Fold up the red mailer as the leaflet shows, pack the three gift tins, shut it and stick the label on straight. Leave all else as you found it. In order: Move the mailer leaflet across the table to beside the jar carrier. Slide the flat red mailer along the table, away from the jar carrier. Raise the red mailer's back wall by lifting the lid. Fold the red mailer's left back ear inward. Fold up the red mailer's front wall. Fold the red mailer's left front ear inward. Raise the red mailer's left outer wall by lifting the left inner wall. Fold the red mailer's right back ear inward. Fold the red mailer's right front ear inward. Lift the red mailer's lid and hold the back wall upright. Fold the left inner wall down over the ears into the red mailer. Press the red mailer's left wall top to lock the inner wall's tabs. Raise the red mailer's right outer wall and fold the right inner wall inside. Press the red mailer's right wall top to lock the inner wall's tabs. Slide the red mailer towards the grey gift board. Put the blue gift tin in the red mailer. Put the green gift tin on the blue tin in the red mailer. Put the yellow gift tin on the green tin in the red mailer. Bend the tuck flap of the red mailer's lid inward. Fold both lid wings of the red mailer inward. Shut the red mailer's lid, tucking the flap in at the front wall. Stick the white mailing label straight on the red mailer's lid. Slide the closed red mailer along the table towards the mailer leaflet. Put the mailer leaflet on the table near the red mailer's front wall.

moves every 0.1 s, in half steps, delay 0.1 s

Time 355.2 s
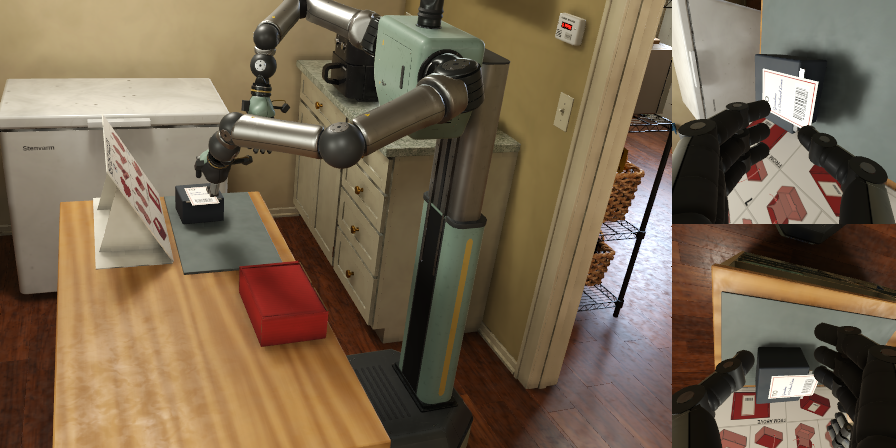C527 R457692751497597477557483420055t500463645i523536646m500536646r477536646e480601835 L431699698474570566526571435025t500522644i523479646m500479646r477479646e516636616

hold
hold
L503518499517500507500
L502540501532500512500
L503552499539500515500
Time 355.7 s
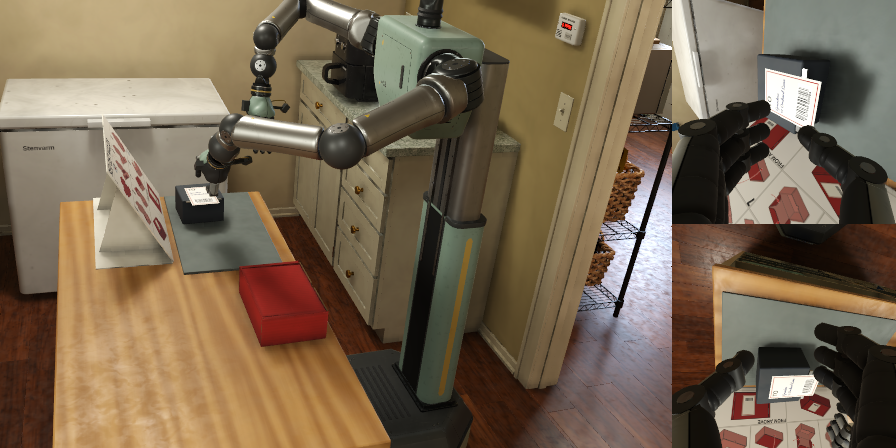C527 R457692751497597477557483420055t500463645i523536646m500536646r477536646e480601835 L430700699472567569524575438025t500522644i523479646m500479646r477479646e518638616

L503548499537498516500
L504552502526498511500
L499548506515498506500
L494534524
L489520536
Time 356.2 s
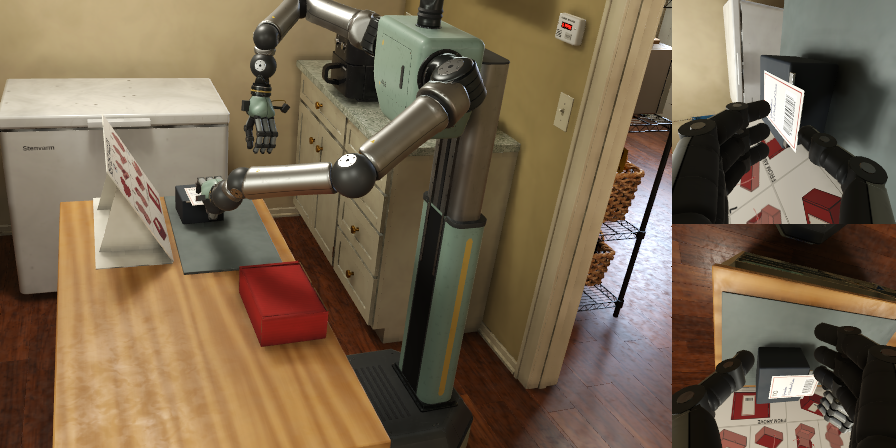C527 R457692751497597477557483420055t500463645i523536646m500536646r477536646e480601835 L430714700466543584516590461025t500522644i523479646m500479646r477479646e525654618

L487506534
L494498519t500499500i500501500m500501500r500501500
Lt500499500i500500501
Lt500497499i500502499m500502499r500502499
Lt500498500i500502500m500502500r500502500
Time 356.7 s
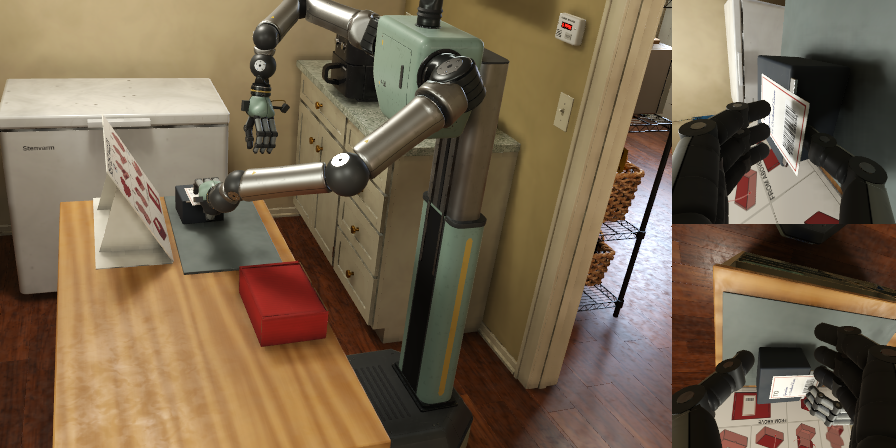C527 R457692752497597477557483420055t500463645i523536646m500536646r477536646e480601835 L427717706466542584516591461024t500522644i523479647m500480646r477480646e522656624

Lt500499500i500501500m500501500r500501500
Lt500496499i500502500m500502500r500502500
Lt500499500i500502500m500502500r500502500
L503498497t500501500i500501500m500499500r500499500
L504500495t500498500i500502500m500501500r500501500
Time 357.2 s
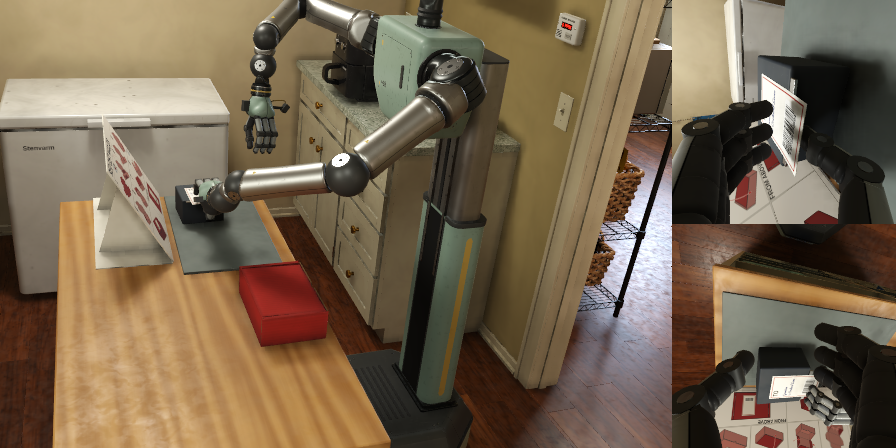C527 R457692751497597477557483420055t500463645i523536646m500536646r477536646e480601835 L427717706466542584516591461019t500519644i523481646m500482646r477482646e522656624

L504502495t500499501i500502500m500502500r500502500
L505502498t500497501i500504500m500504500r500504500
L505500498t500497501i500504500m500504500r500504500
L503500497t500496500i500504500m500504500r500504500
L503502497t500495500i500504500m500504500r500504500
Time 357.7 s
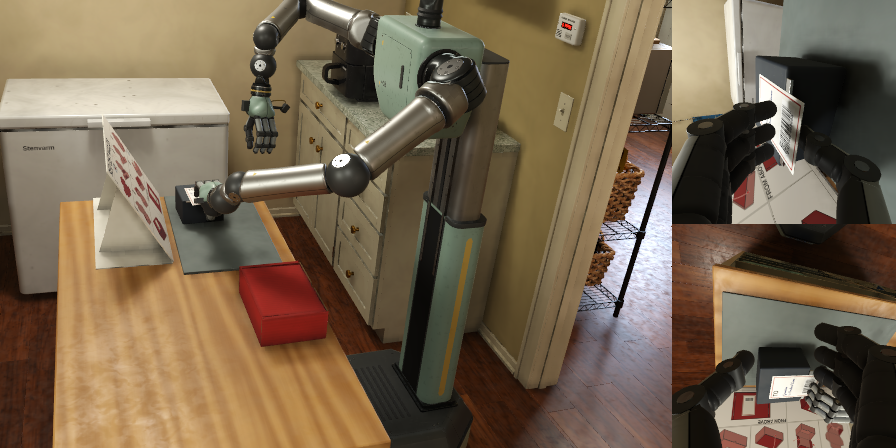C527 R457692751497597477557483420055t500463645i523536646m500536646r477536646e480601835 L428717706466542584516591461014t500517645i523485646m500485646r477485646e522656624

Lt500495500i500504500m500504500r500504500
L503500497t500495500i500504500m500504500r500504500
Lt500495500i500505500m500504500r500504500
L503498499t500495500i500505500m500504500r500504500
Lt500495500i500505500m500504500r500504500
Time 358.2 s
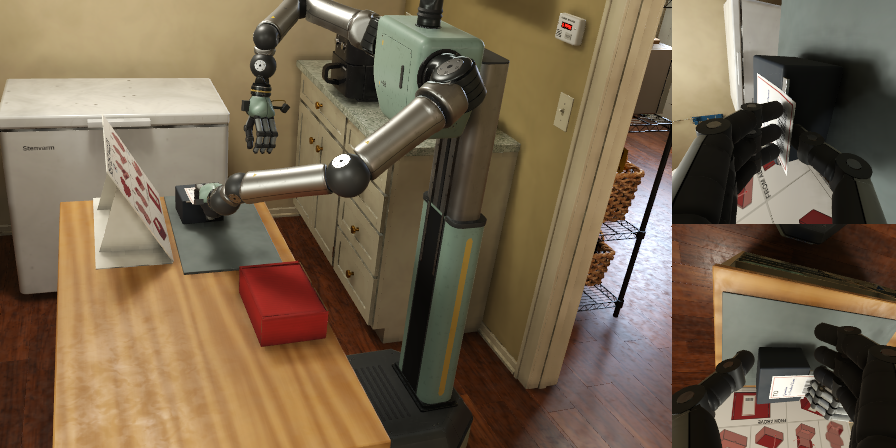C527 R457692751497597477557483420055t500463645i523536646m500536646r477536646e480601835 L428718705466542584516591461002t500511645i523491646m500490646r477490646e522656624

Lt500501500i500499500m500505500r500505500
Lt500497498i500501499m500501499r500501499
Lt500494497i500503499m500501499r500501499
Lt500490495i500505498m500502498r500502498
Lt500491496
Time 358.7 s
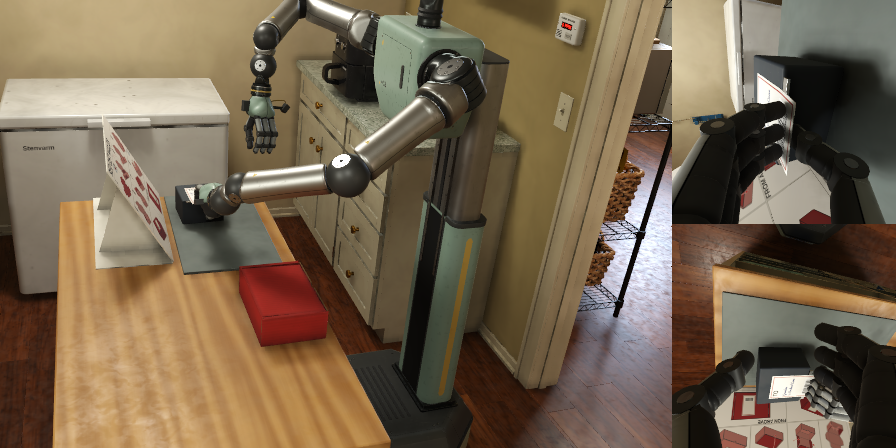C527 R457692751497597477557483420055t500463645i523536646m500536646r477536646e480601835 L428718705466542584516591461000t500509645i523492646m500492646r477493646e522656624

L501498498m500504498r500504498
hold
Lt500493497
hold
hold
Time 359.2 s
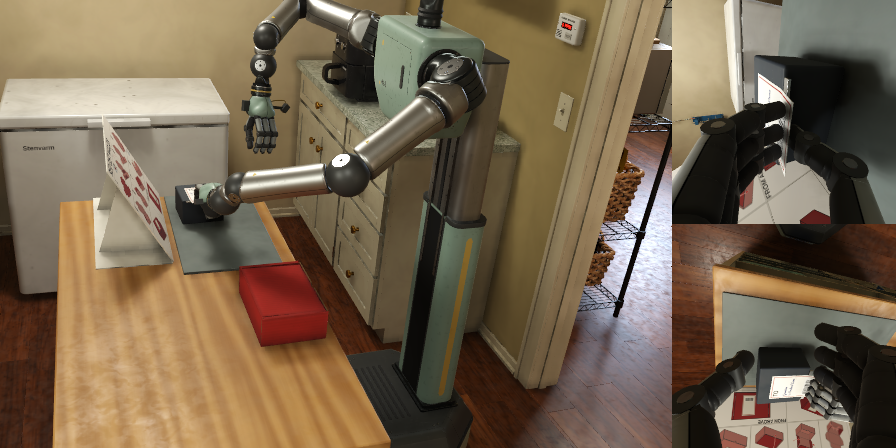C527 R457692751497597477557483420055t500463645i523536646m500536646r477536646e480601835 L428718705466542584516591461000t500508644i523493646m500492646r477493646e522656624

L503480499
L503460499497502501500
L499440508488502497500
L494430519478500490500t500495498r500501500
L491424531472500490500m500505498e455430509
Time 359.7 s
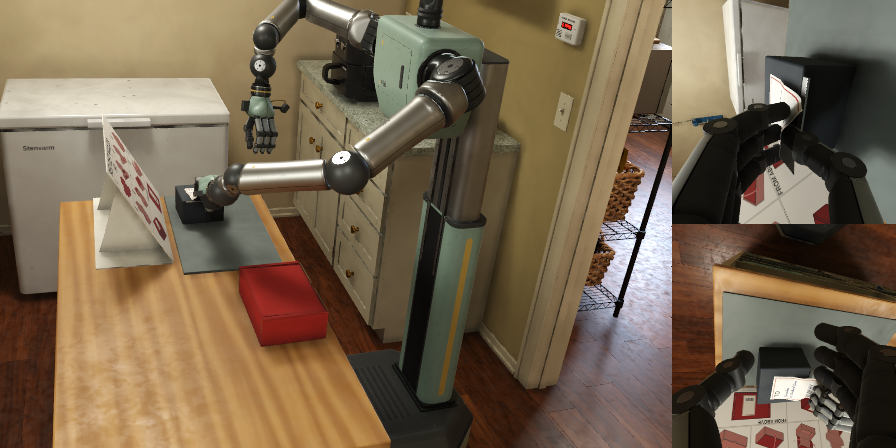C527 R457692751497597477557483420055t500463645i523536646m500536646r477536646e480601835 L427711706467546583517589458000t500506644i523496645m500492646r477496645e521653622

L490428533470500489500m500506498
L488426532468500488500r500501500
L492426529467500486500
L494428524467500486500
L494432519468500488500
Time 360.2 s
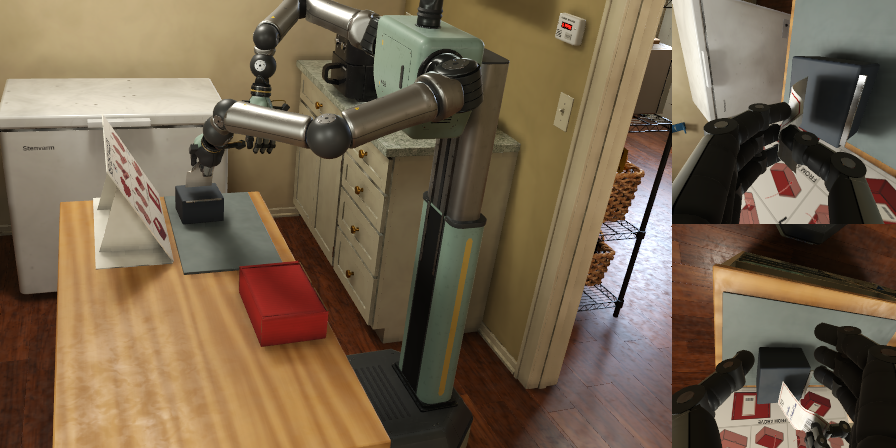C527 R457692751497597477557483420055t500463645i523536646m500536646r477536646e480601835 L424692714473570566526571435000t500506644i523497645m500492646r477496645e508633628

L498458510480500491500
hold
hold
Lm500507498
hold
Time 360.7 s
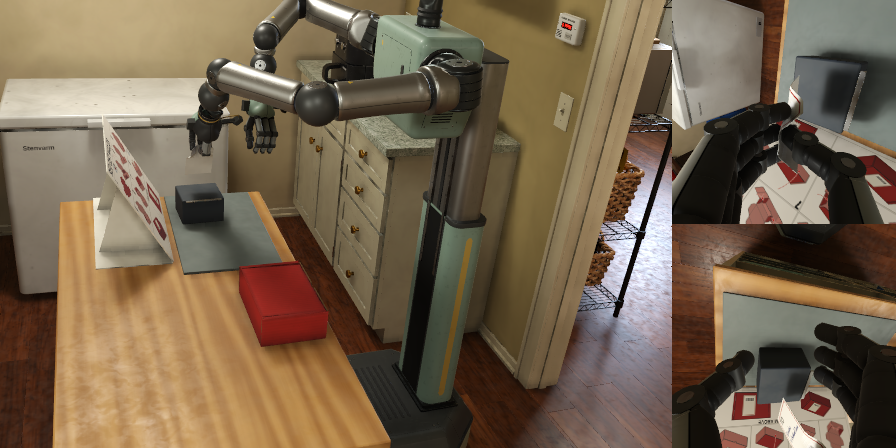C527 R457692752497597477557483420055t500463645i523536646m500536646r477536646e480601835 L423683717478581554530558425000t500506644i523497645m500492646r477496645e502621637

hold
L506498502i500501500
hold
Lm500507497
hold
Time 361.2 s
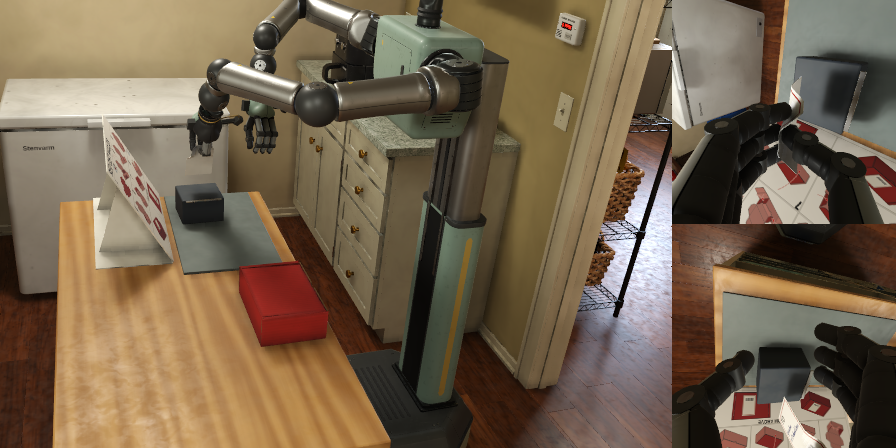C527 R457692752497597477557483420055t500463645i523536646m500536646r477536646e480601835 L423683717478581554530559425000t500506644i523497645m500492647r477496645e502621637

hold
hold
L517496466494482498500
L532496431488462493500
L537498414487454490500e529498438
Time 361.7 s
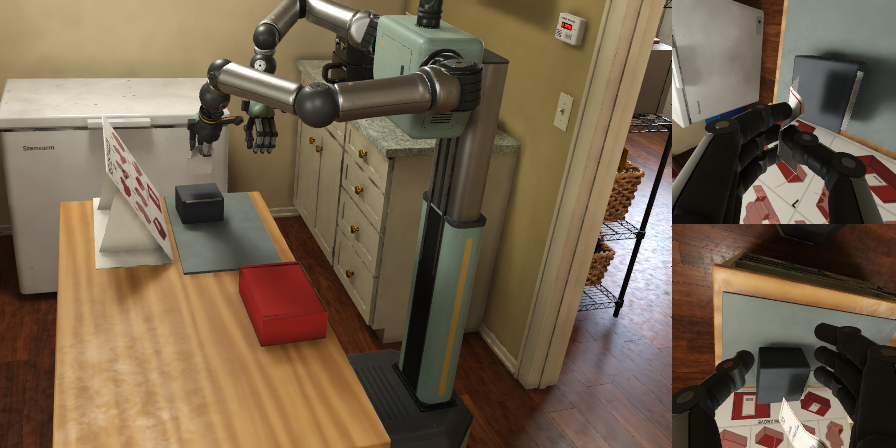C527 R456692752497597477557483420055t500463645i523536646m500536646r477536646e480601835 L424683714476582552535557425000t500506644i523497645m500492647r477496645e503621634

L537498416489456491500e524492449
L536498417488456493500e524494456
R498498495502496501500 L535498419490456493500e525498458
R480494461504480506500 L534500421492456492500e526496459
R461490424508462512500 L533500418496456494500e529496458
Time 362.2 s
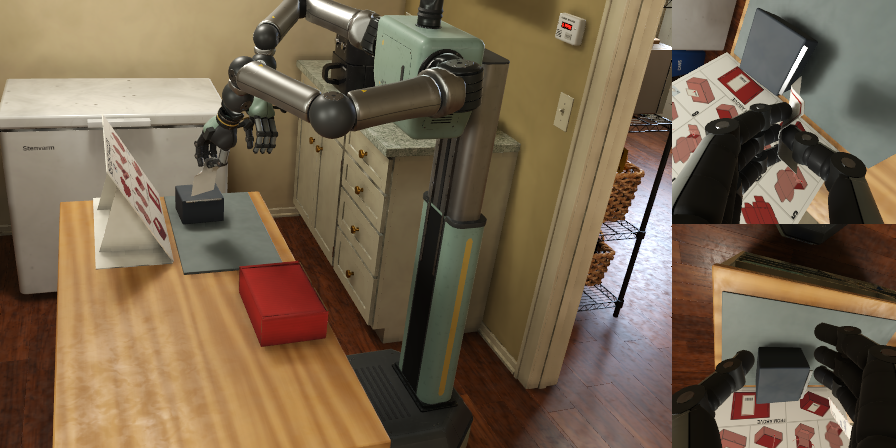C527 R456692751497597477558483420055t500463645i523536646m500536646r477536646e479600834 L433683691466589530567546442000t500506644i523498645m500492647r477496645e511621619

R455488404511454514500 L535500415499456497500e533480453
R452486399511452514500 L536502413500454500500e535478454
R455484404511454516500 L536498417499456502500e535478459
R456484411511454516500 L535498424498456504500e535478459
R454486410511452516500 L537496425500456511500e545490456
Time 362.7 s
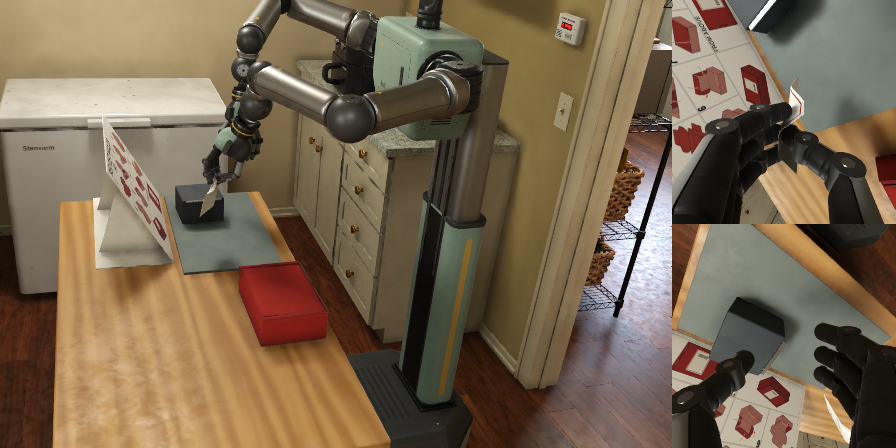C527 R443689727493599485586498449055t500463645i523536646m500536646r477536646e465593806 L441684668459590512587543474000t500506644i523498645m500492647r477496645e521616606

R454488410511452516500 L538502423500456515500e550504454
R453486408509454515500 L534500421499456522500
R452488405509454515500 L535502419498456525500
R453488408511454516500 L536502422497456527500
R452488409511452516500 L534500427497460527500t500496499m500508496
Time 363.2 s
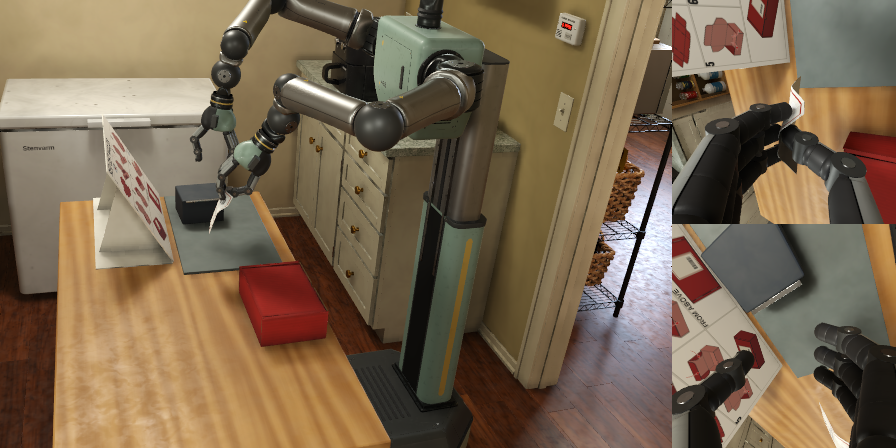C527 R429686702486599490599513492055t500463645i523536646m500536646r477536646e461588775 L450684646444582491582557510000t500506644i523498645m500492647r477496645e535617594

R453486412511452516500 L520498459496476518500
R457488418509456515500 L507498488
R474492449505474509500 L501500503500498500500
R490496487500492504500
hold
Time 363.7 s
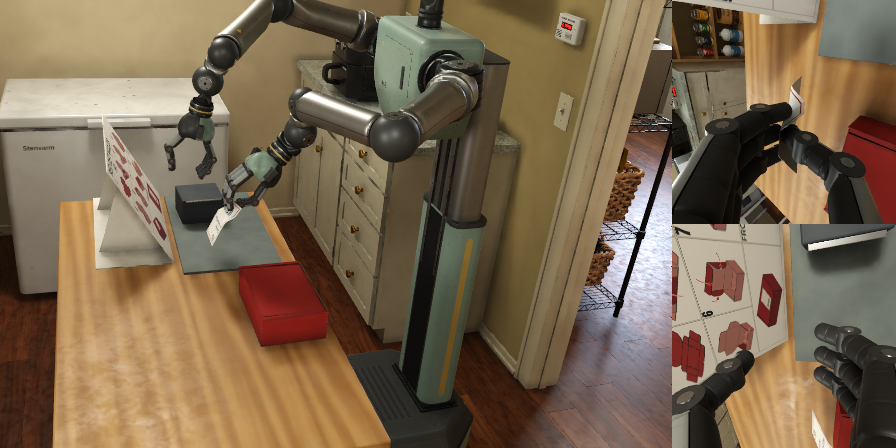C527 R418683680478597493592523531055t500463645i523536646m500536646r477536646e466588749 L454685635437574478570567524000t500506644i523498645m500492646r477496645e541619590

hold
hold
hold
R504500502
R502502505 L499498502
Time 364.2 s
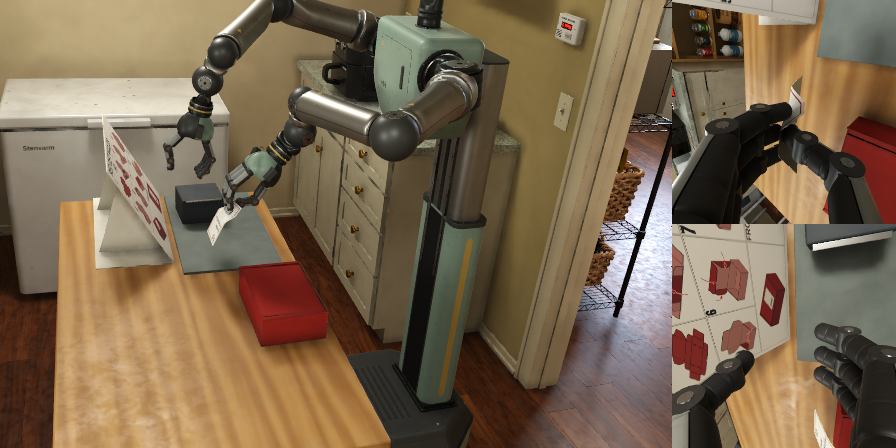C527 R417683680477597492592525532055t500463645i523536646m500536646r477536646e466588749 L454685635437574478570567524000t500506644i523498645m500492646r477496645e541619590

R501500507
hold
hold
hold
B499502500
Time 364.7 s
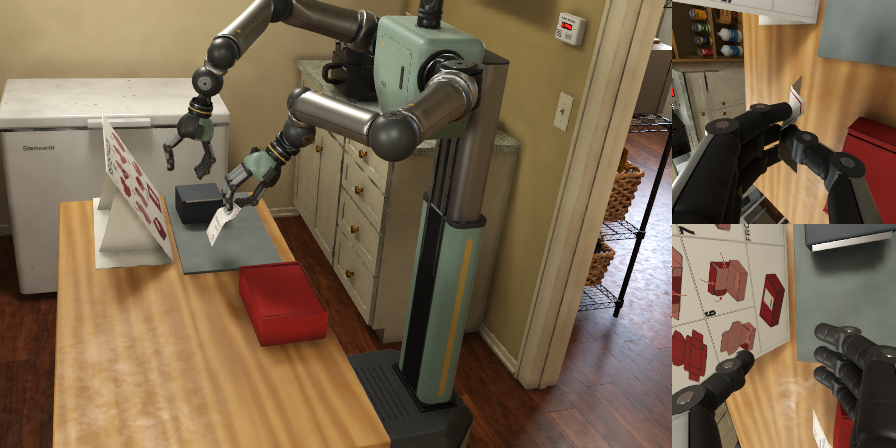C527 R417683681477597492592525532055t500463645i523536646m500536646r477536646e466588750 L454685635437575478571567524000t500506644i523498645m500492646r477496645e541619590

B497509500
B495519500
B492529500
B489538501
B486546501
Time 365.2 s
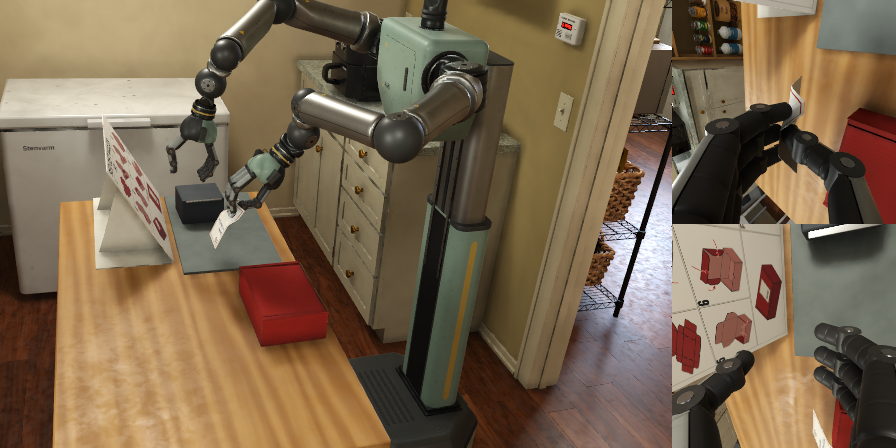C527 R421683676477597491592524531055t500463645i523536646m500536646r477536646e470588744 L458685630437575478571567524000t500506644i523498645m500492646r477496645e545619584

B484552501
B483557500
B483560500
B482562501
B482561501
